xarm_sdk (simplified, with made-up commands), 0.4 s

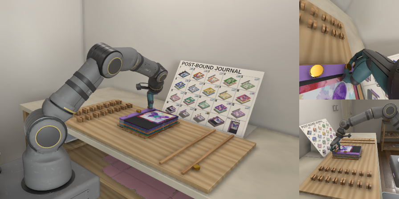R 601 62 889, -1 0 -100, 71 71 -1, 7, tips 15 25 90, 15 53 91, 5 36 59. Base. Camera -265 -634 1254, 75 60 -28, 64 -77 5
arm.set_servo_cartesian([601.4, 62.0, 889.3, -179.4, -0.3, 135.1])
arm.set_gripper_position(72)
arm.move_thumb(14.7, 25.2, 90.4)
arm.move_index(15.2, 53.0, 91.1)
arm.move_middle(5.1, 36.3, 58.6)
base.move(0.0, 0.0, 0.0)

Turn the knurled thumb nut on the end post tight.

arm.set_servo_cartesian([599.1, 60.0, 889.0, -179.6, 0.0, 85.7])
arm.set_gripper_position(0)
arm.move_thumb(16.9, 40.4, 82.4)
arm.move_index(18.1, 37.7, 83.2)
arm.move_middle(5.1, 36.3, 54.8)
base.move(0.0, 0.2, 0.0)
